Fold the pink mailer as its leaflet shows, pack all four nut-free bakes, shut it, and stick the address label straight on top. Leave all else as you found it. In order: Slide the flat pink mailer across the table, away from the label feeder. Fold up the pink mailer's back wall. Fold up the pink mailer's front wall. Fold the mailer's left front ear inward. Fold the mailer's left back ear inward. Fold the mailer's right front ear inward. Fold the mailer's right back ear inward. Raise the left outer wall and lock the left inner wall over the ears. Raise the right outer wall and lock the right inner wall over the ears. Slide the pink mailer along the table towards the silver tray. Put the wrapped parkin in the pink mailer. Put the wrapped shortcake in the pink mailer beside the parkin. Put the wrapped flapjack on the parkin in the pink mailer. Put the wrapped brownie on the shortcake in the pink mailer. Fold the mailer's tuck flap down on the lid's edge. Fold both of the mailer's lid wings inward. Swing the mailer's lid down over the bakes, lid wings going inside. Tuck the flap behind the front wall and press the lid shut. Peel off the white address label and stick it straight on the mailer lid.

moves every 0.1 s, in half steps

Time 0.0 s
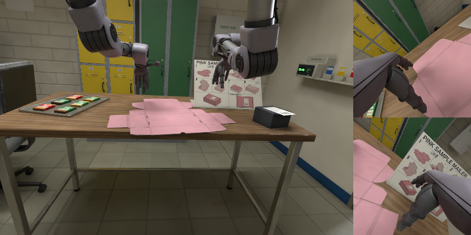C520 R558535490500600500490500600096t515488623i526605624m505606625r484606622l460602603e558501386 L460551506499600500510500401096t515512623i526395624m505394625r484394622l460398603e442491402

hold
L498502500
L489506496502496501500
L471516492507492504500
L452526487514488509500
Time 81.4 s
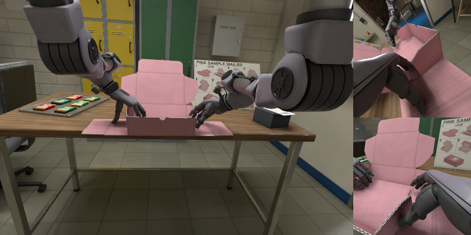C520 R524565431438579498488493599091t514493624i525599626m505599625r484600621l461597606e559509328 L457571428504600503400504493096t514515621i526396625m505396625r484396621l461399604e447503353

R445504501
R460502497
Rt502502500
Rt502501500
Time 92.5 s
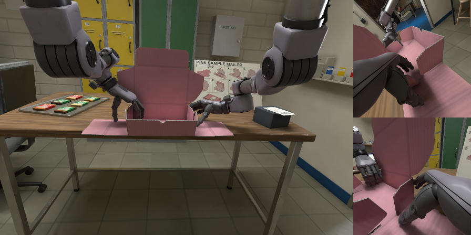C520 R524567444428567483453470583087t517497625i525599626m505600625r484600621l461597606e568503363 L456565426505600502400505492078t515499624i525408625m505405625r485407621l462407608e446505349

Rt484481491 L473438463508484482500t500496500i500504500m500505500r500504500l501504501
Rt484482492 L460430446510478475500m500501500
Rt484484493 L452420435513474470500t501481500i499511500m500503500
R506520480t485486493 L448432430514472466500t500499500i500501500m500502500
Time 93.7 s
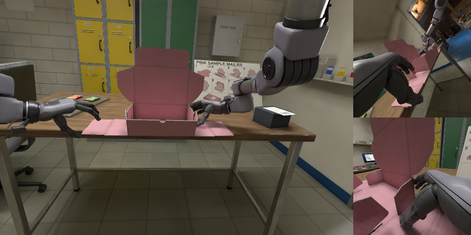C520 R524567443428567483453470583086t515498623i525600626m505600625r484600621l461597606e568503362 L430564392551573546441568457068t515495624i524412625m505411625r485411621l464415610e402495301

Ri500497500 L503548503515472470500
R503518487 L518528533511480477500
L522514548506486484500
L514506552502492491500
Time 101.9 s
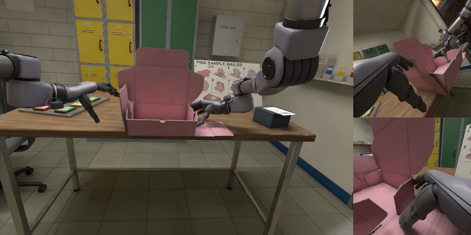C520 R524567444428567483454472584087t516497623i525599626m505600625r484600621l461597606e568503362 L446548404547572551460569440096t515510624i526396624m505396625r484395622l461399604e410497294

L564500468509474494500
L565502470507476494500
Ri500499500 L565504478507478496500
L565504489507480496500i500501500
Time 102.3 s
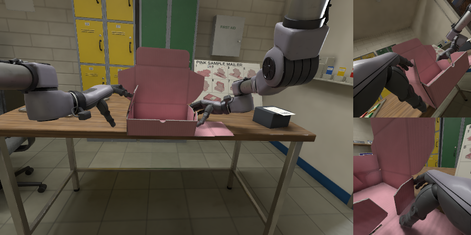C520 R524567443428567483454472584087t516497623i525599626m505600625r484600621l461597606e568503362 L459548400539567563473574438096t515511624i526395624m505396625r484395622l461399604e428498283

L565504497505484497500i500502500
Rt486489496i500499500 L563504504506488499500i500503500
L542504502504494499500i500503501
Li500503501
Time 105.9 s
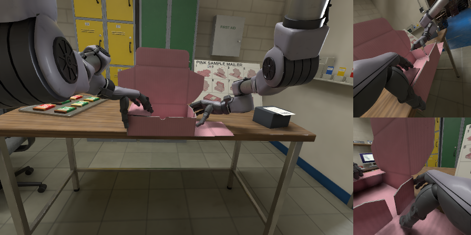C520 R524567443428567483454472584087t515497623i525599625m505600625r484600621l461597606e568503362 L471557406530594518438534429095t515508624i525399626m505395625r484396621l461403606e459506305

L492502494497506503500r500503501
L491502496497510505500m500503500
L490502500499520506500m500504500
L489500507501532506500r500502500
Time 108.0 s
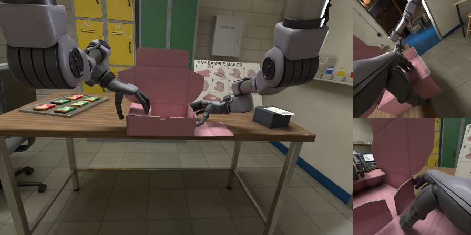C520 R524567443428567483454472584087t515497623i525599626m505600625r484600621l461597606e568503362 L465556415524597502404524490081t515500625i525405626m505404625r485405622l462408608e446508336

L509504502t500497500i500504500m500505500r500505500l502508502
L509504502500498502500t500497500i500504500m500505501r500505500l501503501
L507504504t500497500i500504500m500505501r500505500l501503500
L507506502t500497500i500504500m500505500r500505500l501503499
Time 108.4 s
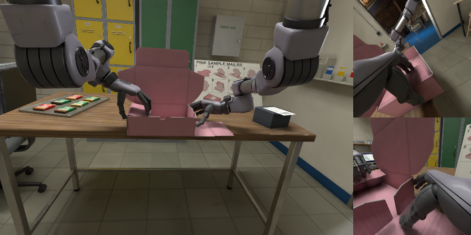C520 R524567443428567483454472584087t515497623i525599625m505600625r484600621l461597606e568503362 L467557416523597502403523489072t515497625i524410626m505410626r486412622l464414610e448508337

L502506501499500502500t500497500i500504500m500505500r500505500
L500508498t500497500i500504500m500505500r500505500l501504500
L497508497t500497500i500504500m500505500r500505500l501505500
L495510495499500504500t500497500i500505500m500505500r500505500l501506500
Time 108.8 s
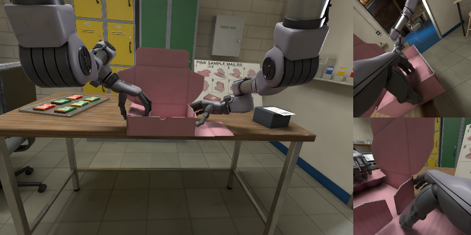C520 R524567443428567483454472584087t515497623i525599625m505600625r484600621l461597606e568503362 L467558417522597502403523489065t515493625i524414626m505413626r486418622l465420609e449507338

Ri500500499 L492512494t500497500i500505500m500500499r500505500l501505500
Ri500500499 L494514493499500506500t499497500i500499500r500505500l501505500
Ri500501500 L494516493498500511500t499497500m500499500r500501500l501505500
Ri500500501 L494518493499500513500t500496500r500501500l501505500
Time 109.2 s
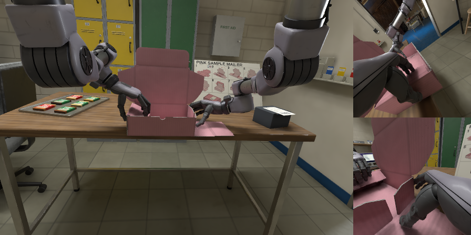C520 R524567443428567483454472584087t515497623i525599625m505600625r484600621l461597606e568503362 L466560416518598502402518489061t515490625i524415626m505413625r486420622l466427609e450507339

L495518495497500513500r500501500l501505500
L495518495497500513500t500496500r500501500l501505500
L497518495497500513500t500496500r500501500l501505500
L494518493498500511500t500496500r500501500l500501500
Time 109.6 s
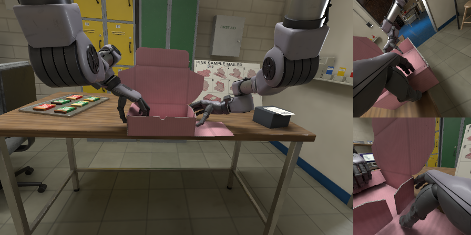C520 R524567443428567483454472584088t515497623i525600625m505600625r484600621l461597606e568503362 L464563416509600501401509489057t515486625i524414626m505413625r486420622l468432609e453507339

L494516493498500509500t500495500r500499500l500499500
Ri500497500 L492514494r500499500
L492512494t500495500
L490510494t500495500
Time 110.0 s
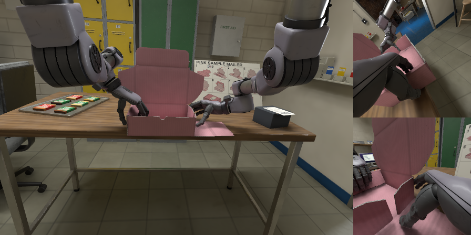C520 R524567443428567483454472584087t515497623i525599625m505600625r484600621l461597606e568503362 L463565416505600500401505489052t515481625i524414626m505413625r486420622l467430609e453507339

Ri500498501 L492510494l500501500
L492510494t500495500l500501500
L492508494t500495500l500501500
L490508494l500501500
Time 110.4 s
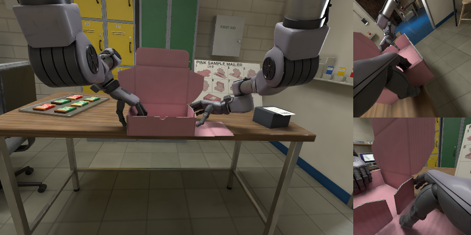C520 R524567443428567483454472584088t515497623i525600625m505600625r484600621l461597606e568503362 L462567416505600500401505489046t515475625i524414626m505413625r486420622l467429609e452507339

L490508494t500496500l500501500
L490508494t500496500l500501500
L493506496t500496500l500501500
L493504496t500496500l500501500
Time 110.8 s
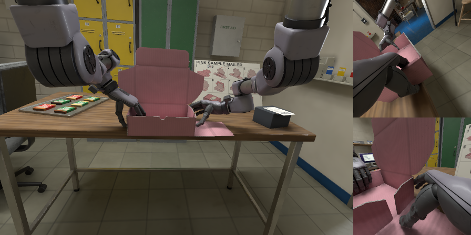C520 R524567443427567483454472584088t515497623i525600625m505600625r484600621l461597606e568503362 L460568416505600500401505489041t515470625i524414626m505413625r486420622l466427609e451507339

L493504496t500496500l500501500
L490506494t500496500l500501500
Ri500497501 L490506494t500496500l500501500
Lt500496500l500501500
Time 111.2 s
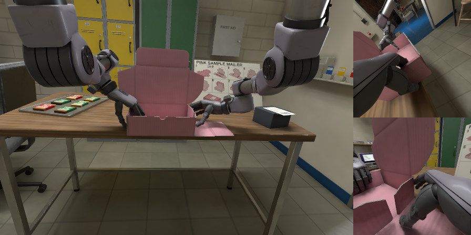C520 R524567443427567483454472584088t515497623i525600625m505600625r484600621l461597606e568503362 L459568416506600501401506490037t515465625i524414626m505413625r486418622l466423609e450507339

Lt500496500r500501500
Lt500496500r500501500
Ri500496500 Lt500496500r500501500
Lt500495500r500501500l500502501
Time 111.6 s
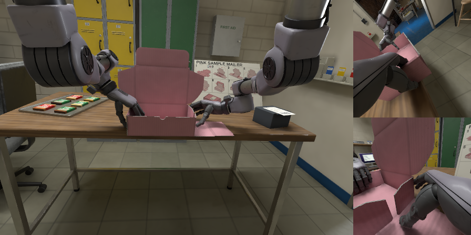C520 R524567443427567483454472584088t515497623i525599626m505600625r484600621l461597606e568503362 L459568416506600501401506490032t515461625i524414626m505413625r486418622l466423609e449507339

Lt500494498i500502500m500502500l499497501
Lt502483493i499509500m500505500r500502500
Lt504471484i499517498m500509498r500504500
Ri500498501 Lt505465478i498523497m500512498r500506500l500502500
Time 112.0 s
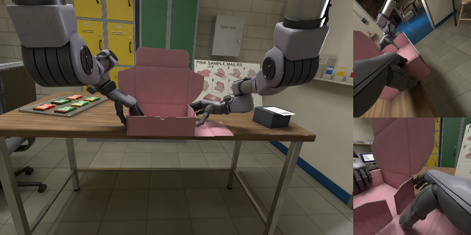C520 R524567443428567483454472584087t515497623i525598625m505600625r484600621l461597606e568503362 L459568415506600500401506489023t515454623i524416625m505415625r486417621l465419610e449507339

Lt505467479r501507500l500501500
Lt506467480i498523496m500511498r501508499
Ll500501500
Lt507467480r500507499
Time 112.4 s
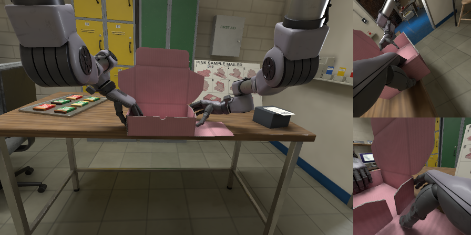C520 R524567443428567483454472584087t515497623i525599626m505600625r484600621l461597606e568503362 L458568415506600500401505489015t515451622i523421625m505420624r486421621l465420610e449507339

Lr500506500
Lt506468481i499518497m500507499r500506500l500501500
Ri500499500 Lr500506500
Ll500501500
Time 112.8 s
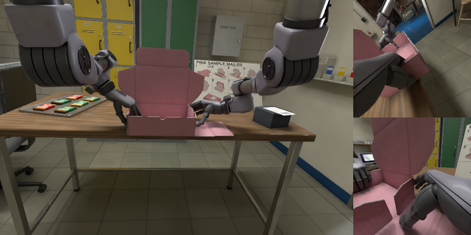C520 R524567443428567483454472584087t515497623i525598626m505600625r484600621l461597606e568503362 L457568415505600500401505489006t514447621i523427624m505425624r487426621l465421610e449507339

Lt507470481i499513497r500501500l500502500
Lm500502500r500498501l500502500
Lt507474484i499510498m500501500l500502500
L510498500501498494500t505482490i500506499m500498501r500499500l500502500
L510498500502498489500t504487494i500503500m500497501r500499500l499501500
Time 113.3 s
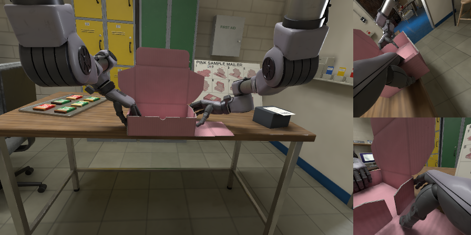C520 R524567443428567483454472584087t515497623i525598625m505600625r484600621l461597606e568503362 L457568415505600500401505489006t515447622i523427624m505426624r487425622l466423609e448507339

L510498500503500487500t503491496i500501500m500496501l499501500
Ri500500501 L510496500501500487500t503493497i501499500l499501500
L510496498501498487500t502494497i501497500l499501500
Rt488489496 L510498498501498487500t501492497i500498501m500499500l500501500
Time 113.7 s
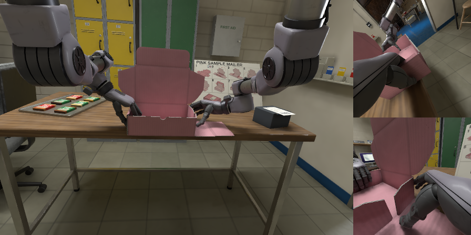C520 R524567443428567483454472584088t515496623i525600626m505600625r484600621l461597606e568503362 L458568415512599501401512489012t516451623i523426625m505422625r487424622l466423609e446507339

Ri500498500 L508498498501498487500t500492497m500499500
L508498498501500487500t500492497i500499500
Lm500499500
Lt501491497
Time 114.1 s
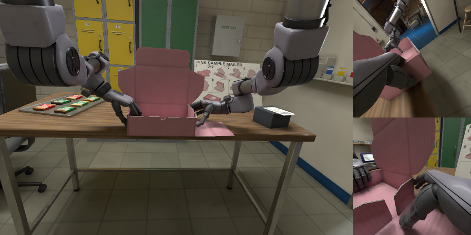C520 R524567443428567483454472584088t515496623i525599626m505600625r484600621l461597606e568503362 L459567415518598501402518489016t515454624i523425625m505421625r487424622l466423609e443507339

Lt501492497i500499500m500499500
L506498499
L506500499
L506506499
Ri500499499 L506512499
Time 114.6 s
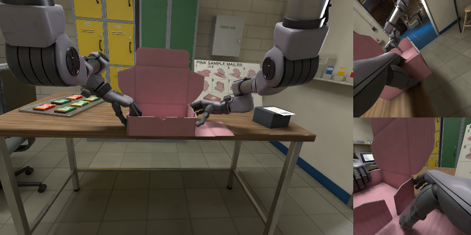C520 R524567443428567483454472584088t515496623i525599626m505600625r484600621l461597606e568503362 L459568415518598501402518489017t516454624i523424625m505420625r487424622l466423609e443507339

L506514499
L507516496
L507518496
Ri500501500
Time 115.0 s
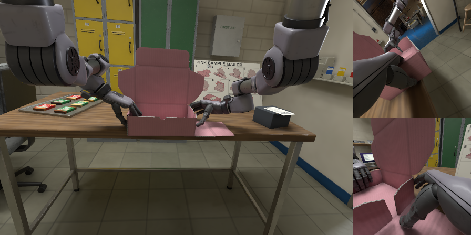C520 R524567443428567483454472584088t515496623i525598625m505600625r484600621l461597606e568503362 L459569416518598503402519490016t516453624i523424625m505420625r487424622l465422609e443507339

Ri500501501 L507514494
L507514494
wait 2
L507514494
L507518494
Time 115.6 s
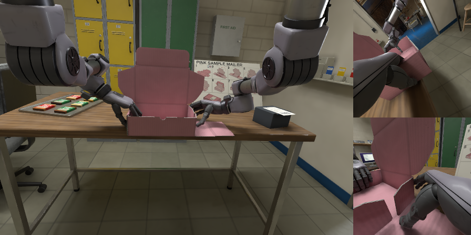C520 R524567443428567483454472584088t515496623i525600626m505600625r484600621l461597606e568503362 L459569416518598504402519490016t516453624i523424625m505420625r487424622l465421609e443507339

L507520494
Ri500499500 L506522492
L506522492
L506522492
hold
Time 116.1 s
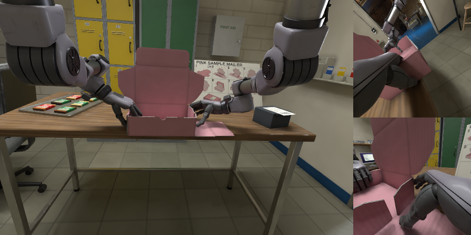C520 R524567443428567483454472584088t515496623i525599625m505600625r484600621l461597606e568503362 L459570416518598505402518491017t516454624i523424625m505420625r487424622l465421609e443507339

hold
L506522490
L506526490
L506528490
L506528490
L506528490
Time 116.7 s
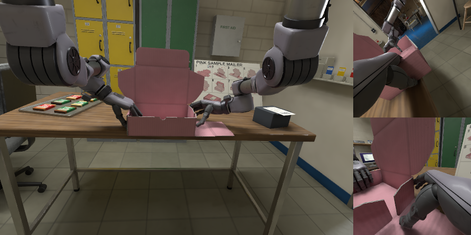C520 R524567444428567483454472584088t515496623i525599625m505600625r484600621l461597606e568503362 L459570417518598506402518491018t516455624i523424625m505420625r487424622l465420609e443507339

L504530489
hold
hold
L505520486488496503500t500487495i500502500m500501500
L505510485487496507500t502475488i499508499m500504499r500501500l501504501
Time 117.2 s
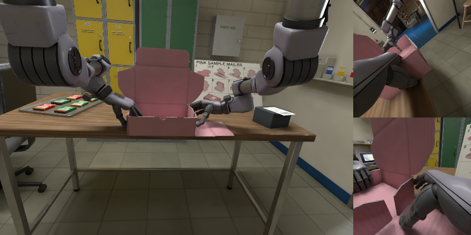C520 R524567444428567483454472584088t515496623i525599625m505600625r484600621l461597606e568503362 L459570416515599505402515491016t516454624i523425625m505421625r487424622l465421609e444507339

L506500484488496509500t505463478i499516497m500508498r500502499l501505501
L506492484490496511500t506462476i499515496m500508498
L509484486492496510500t507461477i499514496m500508498r500505499l500503500
L508478490494496510500t507464479i499516496l500502500
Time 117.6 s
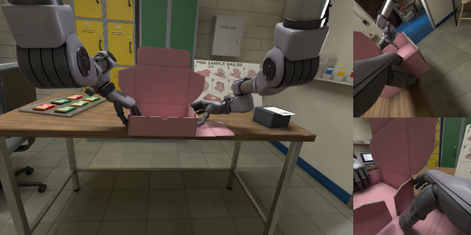C520 R524567443428567483454472584089t515496623i525599625m505600625r484600621l461597606e568504362 L459568414505600502401506489004t514448623i523430624m505428623r487428621l466423609e449508338

L505484495r500504500l500503500
L503494497496498499500r500504500l500504500
Lt507465478l500504500
Li499517495m500504500r500501500l500504500
Lt508465478r500499500l500503500
Lm500504499l499503500
